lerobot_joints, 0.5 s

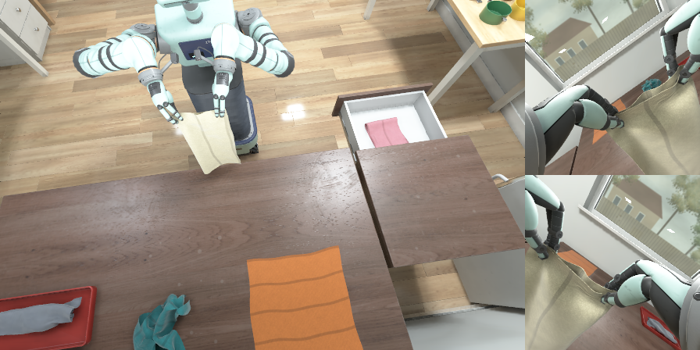R joints 124 56 -64 89 93 -87 93, 654 -63 1152, 33 26 -91, 94 0 34, 0, tips 12 31 106, 22 39 104, 4 42 106. L joints 106 40 -29 88 83 -113 91, 654 60 1152, 33 -26 -91, -94 1 -35, 0, tips 12 -32 106, 16 -45 106, 3 -42 107. Torso joints 120. Base. Camera 1135 142 1756, -39 3 -92, 16 99 -4
{"right_j1.pos": 123.9, "right_j2.pos": 56.4, "right_j3.pos": -64.1, "right_j4.pos": 88.7, "right_j5.pos": 93.3, "right_j6.pos": -86.7, "right_j7.pos": 92.6, "right_grip.pos": 0, "right_thumb_x.pos": 11.7, "right_thumb_y.pos": 31.1, "right_thumb_z.pos": 105.7, "right_index_x.pos": 21.6, "right_index_y.pos": 38.8, "right_index_z.pos": 104.5, "right_middle_x.pos": 4.3, "right_middle_y.pos": 42.1, "right_middle_z.pos": 106.3, "left_j1.pos": 105.7, "left_j2.pos": 40.4, "left_j3.pos": -29.3, "left_j4.pos": 87.8, "left_j5.pos": 83.5, "left_j6.pos": -113.4, "left_j7.pos": 91.0, "left_grip.pos": 0, "left_thumb_x.pos": 12.4, "left_thumb_y.pos": -32.1, "left_thumb_z.pos": 106.0, "left_index_x.pos": 16.4, "left_index_y.pos": -44.7, "left_index_z.pos": 106.1, "left_middle_x.pos": 2.8, "left_middle_y.pos": -42.5, "left_middle_z.pos": 107.1, "t1.pos": 120.2, "forward.pos": 0.0, "left.pos": 0.0, "turn_left.pos": 0.0}

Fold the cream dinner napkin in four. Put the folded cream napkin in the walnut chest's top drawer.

{"right_j1.pos": 123.9, "right_j2.pos": 56.3, "right_j3.pos": -64.1, "right_j4.pos": 88.6, "right_j5.pos": 93.3, "right_j6.pos": -86.8, "right_j7.pos": 92.6, "right_grip.pos": 0, "right_thumb_x.pos": 13.8, "right_thumb_y.pos": 51.0, "right_thumb_z.pos": 98.2, "right_index_x.pos": 16.7, "right_index_y.pos": 29.8, "right_index_z.pos": 100.5, "right_middle_x.pos": 4.2, "right_middle_y.pos": 35.1, "right_middle_z.pos": 103.2, "left_j1.pos": 105.6, "left_j2.pos": 40.4, "left_j3.pos": -29.3, "left_j4.pos": 87.8, "left_j5.pos": 83.5, "left_j6.pos": -113.4, "left_j7.pos": 91.0, "left_grip.pos": 0, "left_thumb_x.pos": 14.0, "left_thumb_y.pos": -51.5, "left_thumb_z.pos": 99.1, "left_index_x.pos": 16.3, "left_index_y.pos": -33.5, "left_index_z.pos": 101.9, "left_middle_x.pos": 3.9, "left_middle_y.pos": -34.1, "left_middle_z.pos": 102.7, "t1.pos": 120.1, "forward.pos": -9.4, "left.pos": 158.2, "turn_left.pos": 0.5}
